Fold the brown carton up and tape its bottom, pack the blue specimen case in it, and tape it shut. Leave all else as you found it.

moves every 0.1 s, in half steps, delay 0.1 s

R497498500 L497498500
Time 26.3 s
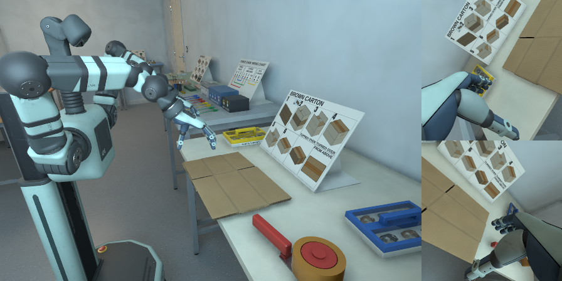C522 R483572424501600501600499509081t513490603i518589604m503589605r489590602e404511379 L467582520500600500401500490081t513510603i518411604m503410605r489410602e388507554

R497494500 L497494500
R497480500e502482501 L499480502e501482498
R497462500e502464501 L499462502e503464500
R499452502e502454501 L497452500e503456500
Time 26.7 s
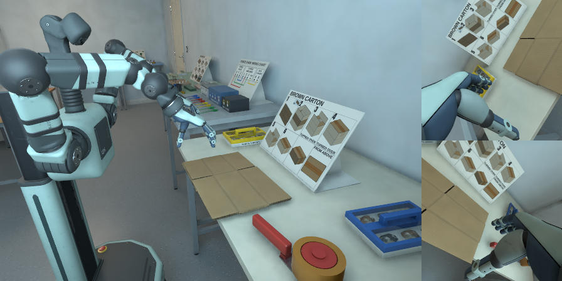C522 R483569424501600501600499509081t513490603i518589604m503589605r489590602e403510379 L467579520500600500401500490081t513510603i518411604m503410605r489410602e388506554

R497454500e502456501 L497454500e501458498
R497460500e503460500 L498460499e504460498
R498474499e506470500 L498474499e507468501
hold
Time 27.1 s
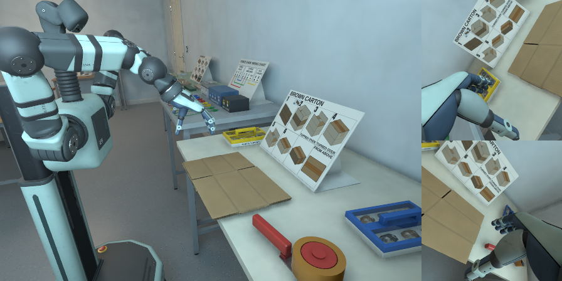C522 R483560424501600501600499509081t513490603i518589604m503589605r489590602e403500380 L467570520500600500401500490081t513510603i518411604m503410605r489410602e388496554

hold
hold
hold
hold
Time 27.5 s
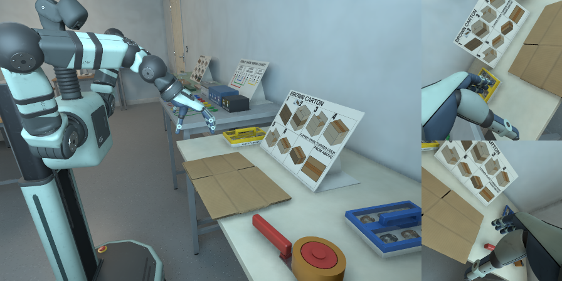C522 R483560423501600501600499509081t513490603i518589604m503589605r489590602e404498379 L467570520500600500401500490081t513510603i518411604m503410605r489410602e388495554

B500497502
R499498502 B499489508
B497476517
B495462526
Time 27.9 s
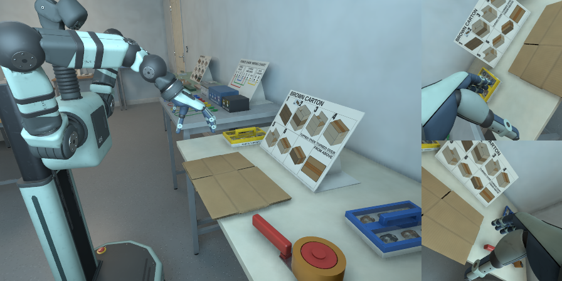C522 R484559424501600500599499511081t513490603i518589604m503589605r489590602e405498378 L466570520500600499401500488081t513510603i518411604m503410605r489410602e387495553

L496496489 B495451534
B495445538
B495442540
B494443540
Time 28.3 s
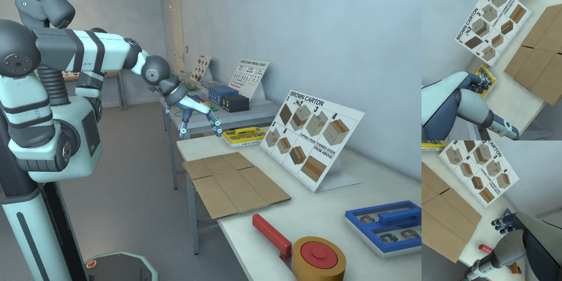C522 R488559413501600501598499521081t513490603i518589604m503589605r489590602e413499362 L460569507500600500402500478081t513510603i518411604m503410605r489410602e379494535

B495446539
B496455532
B496465525
B497477516
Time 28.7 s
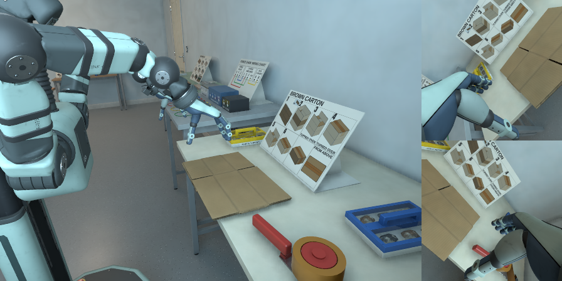C522 R493560405500600501595499531081t513490603i518589604m503589605r489590602e425498346 L456569495500600500405500468081t513510603i518411604m503410605r489410602e372495514

hold
hold
hold
hold
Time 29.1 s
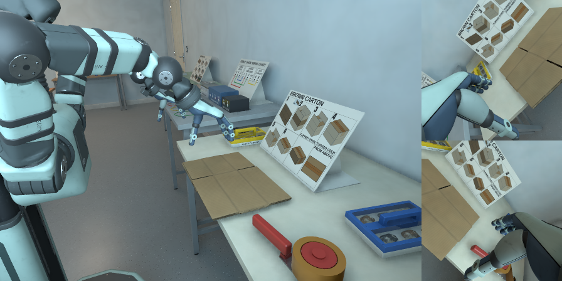C522 R494559405500600501594499533081t513490603i518589604m503589605r489590602e428498343 L455570494500600500406500466081t513510603i518411604m503410605r489410602e370495508

hold
hold
hold
hold
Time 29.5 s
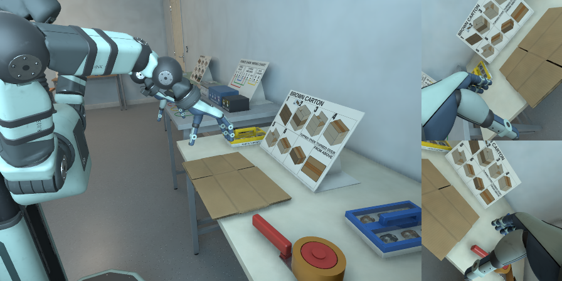C522 R494560404500600501594499533081t513490603i518589604m503589605r489590602e428498342 L455570494500600500406500466081t513510603i518411604m503410605r489410602e370495508

hold
Rt504502501i500502499
Rt528520501i501511495m500507499r500503499
Rt548546491i503519490m500518495r499510496
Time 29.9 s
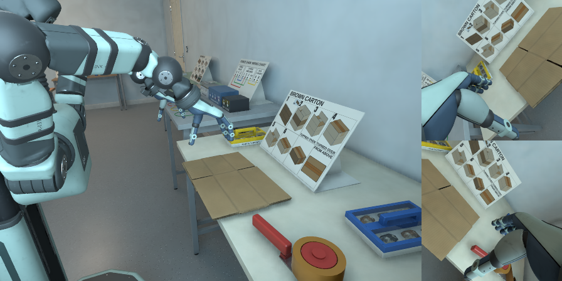C522 R494559404500600501594499533081t515491604i518589604m503590605r489590602e428498342 L455570494500600500406500466081t513510603i518411604m503410605r489410602e370495508

Rt546568474i504528480m500527490r497520490
Rt515576461m500526487r497523486
Rt489558466m500519488r497518488
Rt480533481m500511492r498513489
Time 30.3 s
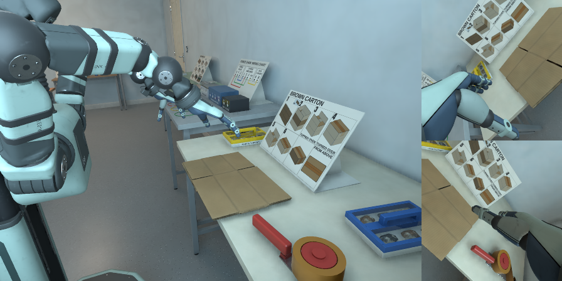C522 R494559404500600501594499533039t566565575i521614588m503619594r487612591e428498342 L455570494500600500406500466081t513510603i518411604m503410605r489410602e370495508

Ri501504495m501506494r499507493
Rt493505498m501504496
R490508505 L505502497500504500500
R478522516e516508500 L521508494500510500500e528514519
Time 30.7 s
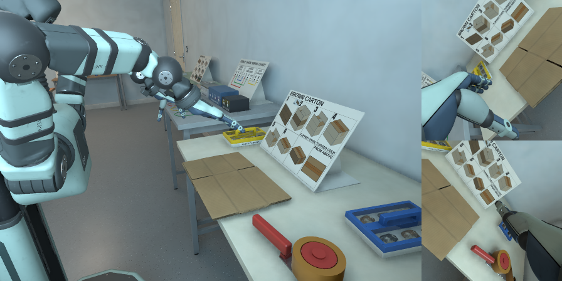C522 R494560405500600501594499533023t548587563i522617586m504628587r485621582e428498342 L455570494500600500406500466081t513510603i518411604m503410605r489410602e370495508

R462540531e533516502 L540516490500518500500e550528534
R449558543e548520513 L556524488500524500500e563536534
R439568551e556520528 L567528484500528500500e565532523
R435570552497500500500e550510546 L568530483498530499500
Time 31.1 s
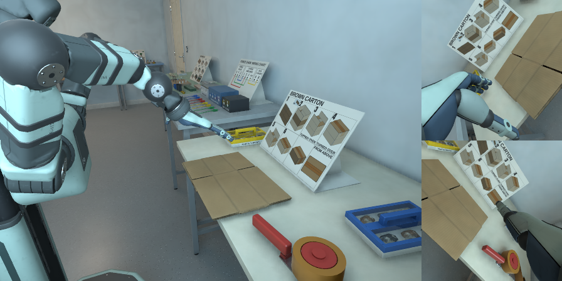C522 R485570412500600501594499533023t547587563i522617586m504629586r485621582e434501343 L465574492499600500402499480081t513510603i518411604m503410605r489410602e379499513

R437568551e534496567 L568528483498530499500
R438568552e525490583 L567528484498530499500
R445568553 L567530484500530497500e562524488
R453570557500502500500 L568530483500530497500
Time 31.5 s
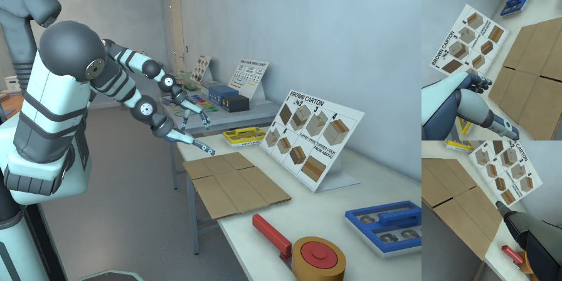C522 R472585424500600500594500533023t547587563i522617586m504629586r485621582e442501357 L480581488499600500400499503081t513510603i518411604m503410605r489410602e393506514

R455570557 L570528481500530500500
R451568556 L568528483500530500500
R448562547 L561526485498526499500
R452546533 L545520489498520499500
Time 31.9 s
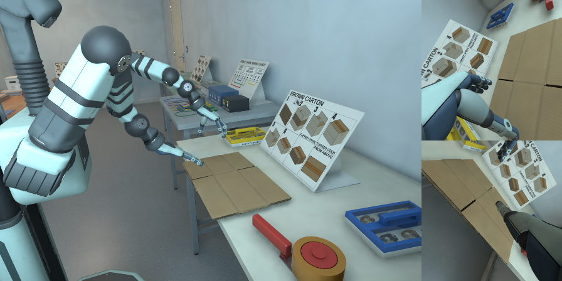C522 R462600436500600500595500533023t547587563i522617586m504629586r485621582e445502382 L496588485499600500403499526081t513510603i518411604m503410605r489410602e407512511

R458536524 L535514491498516499500
R460534521 L533512489500514497500
R457534521498500499500 L533514489501514498500
R453534517 L535516491500514500500
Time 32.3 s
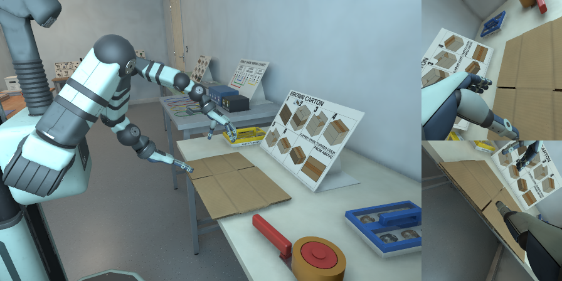C522 R452608442500600500595500533023t547587563i522617586m504629586r485621582e442505400 L504591483500600500407500538081t513510603i518411604m503410605r489410602e415518508

R461524511 L525510493500512500500
R479512506 L511504496
hold
hold
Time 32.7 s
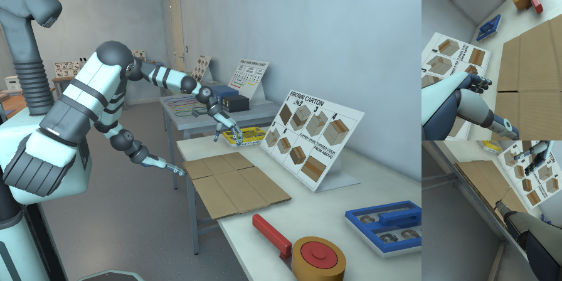C522 R446613445500600499594500533023t547587563i522617586m504629586r485621582e437508411 L509593482500600500410500544081t513510603i518411604m503410605r489410602e420523505

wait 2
R498498499
L497498497
R498498496
R498498496 L497496497
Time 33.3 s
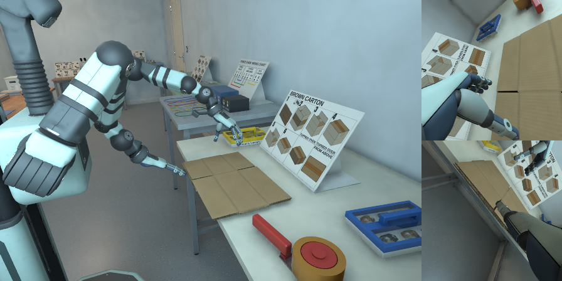C522 R446613445500600499594500533023t547587563i522617586m504629586r485621582e437508411 L509593482500600500410500544081t513510603i518411604m503410605r489410602e420523505

hold
hold
R499512504
R502528510e517530523
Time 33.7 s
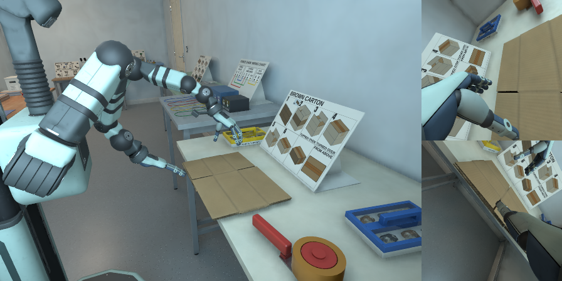C522 R446613445500600499594500533023t547587563i522617586m504629586r485621582e437508410 L509593482500600500410500544081t513510603i518411604m503410605r489410602e419522505

R505542515e536554529
R508550518e537562530
R514544515501500498500e527548521
R518530510
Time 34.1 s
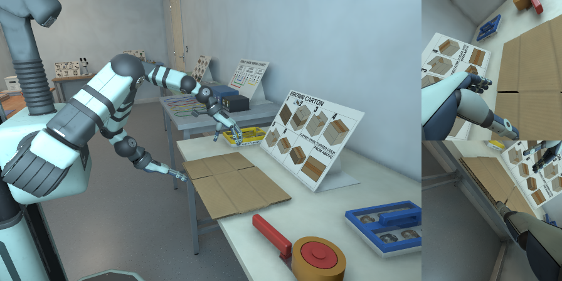C522 R447621448500600499595501532023t547587563i522617586m504629586r485621582e442517416 L509593482500600500410500544081t513510603i518411604m503410605r489410602e420522505

R523514507
R527504508502500501500
R530498511 L503500497
R532498509m499501499 L508502497
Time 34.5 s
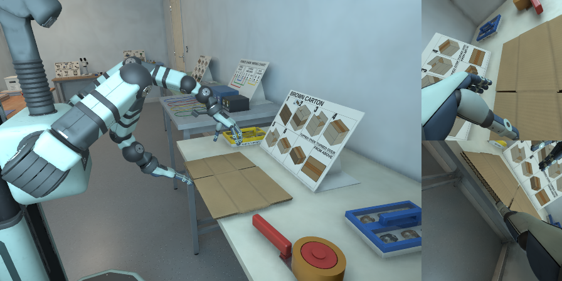C522 R452626450500600500595500532023t547587563i522617586m504628586r485621582e446522416 L509593482500600500410500544081t513510603i518411604m503410605r489410602e419522505

R532498509 L512504495
R530498511m499501498 L515502495
R530498511m500500499 L515502495
R529498510 L515504495
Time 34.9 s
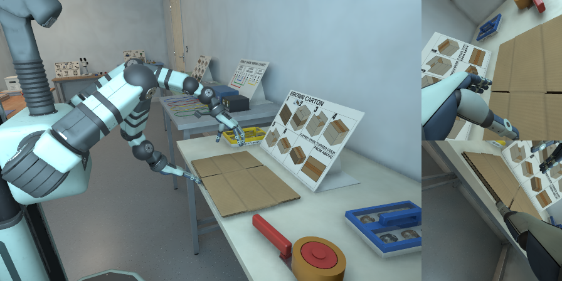C522 R460626453500600500595500532023t547587563i522617586m503629586r485621582e449522413 L512594482500600500410500544081t513510603i518411604m503410605r489410602e422524503

R523496504m500501499 L515504495
R514494496 L515502495
R502490483m500500501 L515502495
R494486471m501500500 L515504495
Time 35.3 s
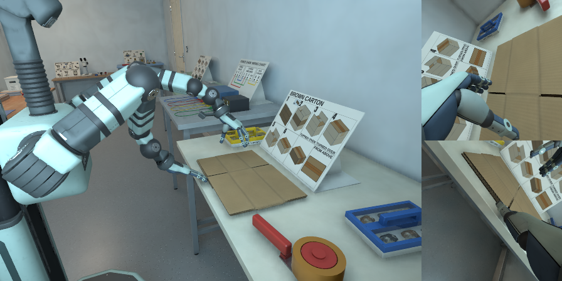C522 R465625454500600500595500532023t547587563i522617586m503629585r485621582e451522411 L515595481500600500410500544081t513510603i518411604m503410605r489410602e424527501

R497486458 L512502495
R505486449 L507502495
R511486445e509478457 L503500497
R512486447i500503497m499500500 L500498497
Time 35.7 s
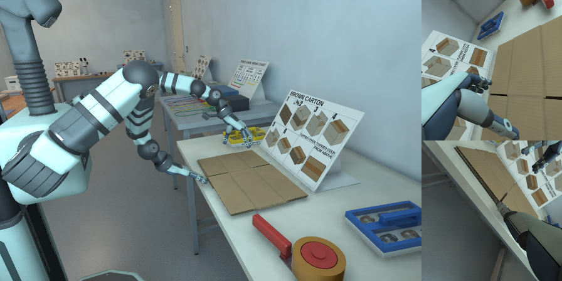C522 R465622446500600500595500532023t547587563i522617586m504629586r485621582e452519404 L518596480500600500410500544081t513510603i518411604m503410605r489410602e427530498

R510488458
R507492468
R502496483i500502497
R500498494i501502497
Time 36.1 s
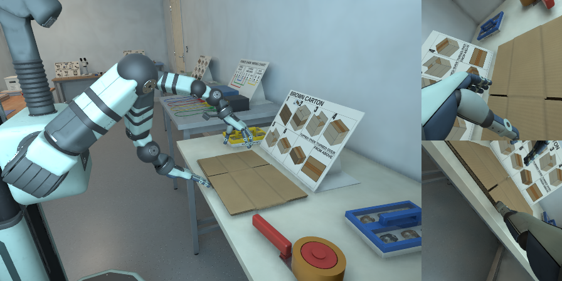C522 R468620436500600500595500532024t547587563i522620583m503629586r485621582e454515396 L519596480500600500410500544081t513510603i518411604m503410605r489410602e427530498

hold
Ri500502498
Ri500503497
hold
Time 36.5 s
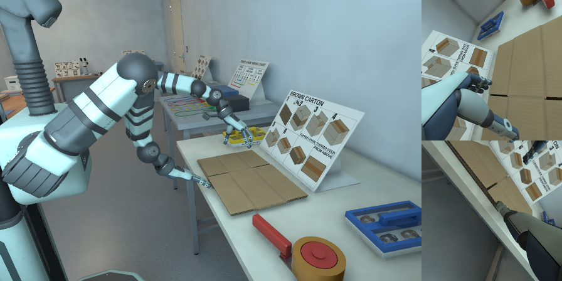C522 R468620436500600500595500532025t547587563i522620583m503629586r485621582e454515396 L519596480500600500410500544081t513510603i518411604m503410605r489410602e427530498

Ri500502497
R497500500
hold
R497498500i500501498
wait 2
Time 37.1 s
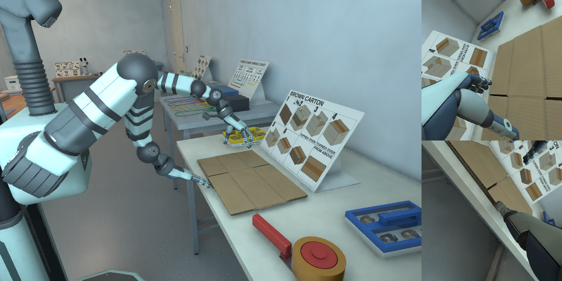C522 R468620436500600500595500532025t547587563i522620582m503629586r485621582e454515396 L519596480500600500410500544081t513510603i518411604m503410605r489410602e427530498

R498500499i500501498 L501510490
R498504499 L506522481
R500506500i501502497 L510534471500502500500
R500506500500502500500 L512544462
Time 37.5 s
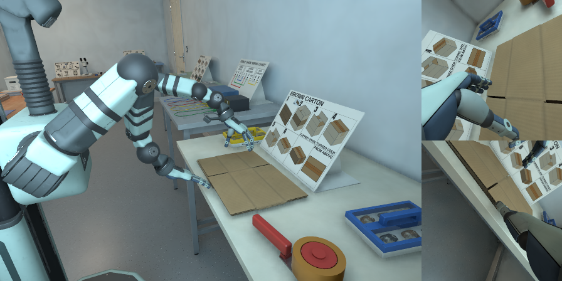C522 R468621436500600500595500532024t547587563i522619584m503629586r485621582e454515396 L520599477500600500410500544081t513510603i518411604m503410605r489410602e428531497

R500506500 L513548458
R498508499500502500500 L513548461
R497508500 L513548461500502500500
R499506502 L512548460
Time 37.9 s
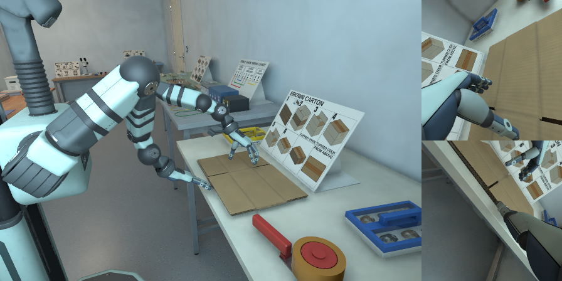C522 R468622436500600500595500531024t547587563i523619583m503629586r485621582e454516397 L523610469500600500411500545081t513510603i518411604m503410605r489410602e433539491

R500504500500502500500 L509538468
R498504499 L506526478
L501512487
hold
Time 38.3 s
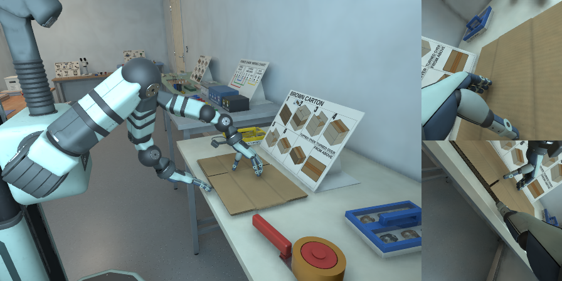C522 R468624436500600500595500530024t547587563i523619583m503629586r485621582e455518399 L525617462500600500411500546081t513510603i518411604m503410605r489410602e436547485

L497498500
hold
L497500500
L497504500
L497508500
L497512500
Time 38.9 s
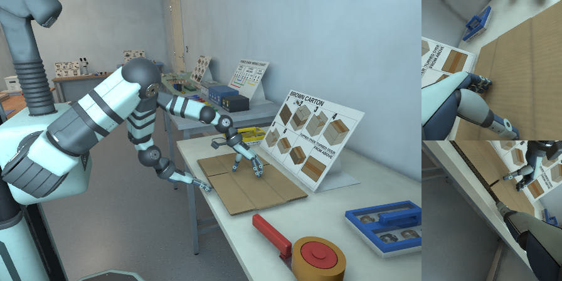C522 R468624436500600500595500530024t547587563i523619583m503629586r485621582e455518399 L526618462500600500411500546081t513510603i518411604m503411605r489410602e436548485

L494518500
L493520502
L493522502
L490524502
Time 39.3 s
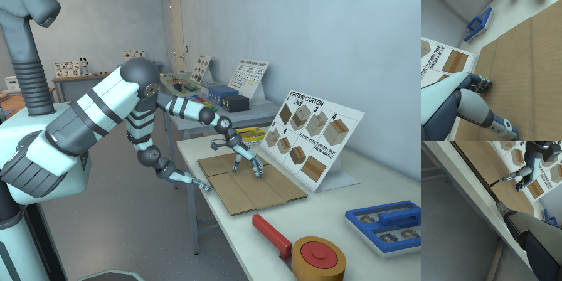C522 R468623436500600500595500530024t547587563i523619583m503629586r485621582e455518399 L526618462502600500411502546081t513510603i518411604m504411604r489410602e436548485

L486526504m499499501
L486528504m499500502
hold
L489528504
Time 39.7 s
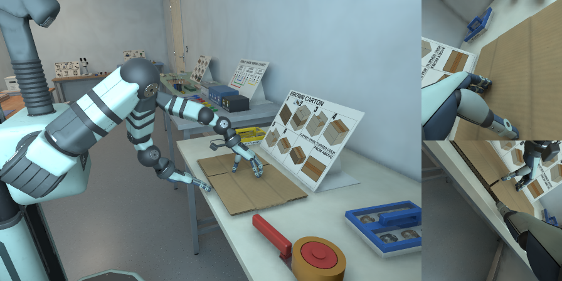C522 R468624436500600500595500530024t547587563i523619583m503629586r485621582e455518399 L525618463503600500411503546081t512510604i518411604m504409604r489410602e436548487

Lt501502499
R502500501 Lm499503502
Lt501503499
L490530502m499504502
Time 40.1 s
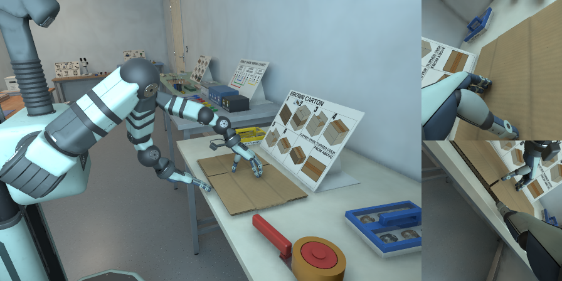C522 R468624436500600500595500530024t547587563i523619583m503629586r485621582e455518399 L525618463503600500411503546081t513510603i518411604m504408605r489410602e436547487

R500502500
R500504500 Lm499504502
R502508501 Lt501503499m499505502
R502510501
R502512501
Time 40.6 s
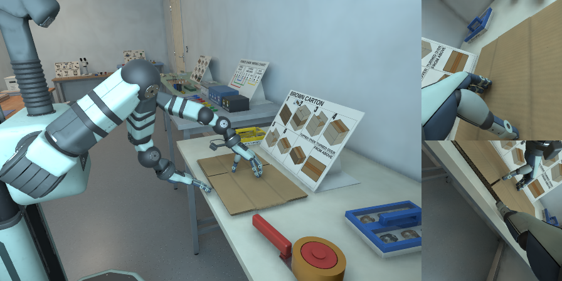C522 R468625436500600500595500530024t547587563i523619583m503629586r485621582e455519399 L525618463503600500411503546081t513510603i518411604m504409605r489410602e436547487

R502510501 Lm499506502
R502510501
R502512501
R500500500 Lt501501499
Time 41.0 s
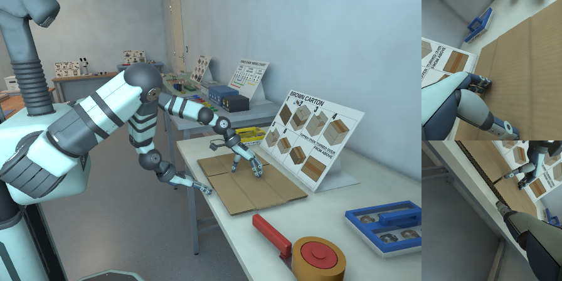C522 R468627436500600500595500530025t547587563i523619583m503630584r485621582e456520400 L525618463503600500411503546081t513511603i518411604m504409605r489410602e436547487

Ri500501498 L489530504m499507502
Ri499500500m501498502 Lt501500500m498507503
Lt503498501
Ri500500499 Lt502497501m498508503
Lt502496501
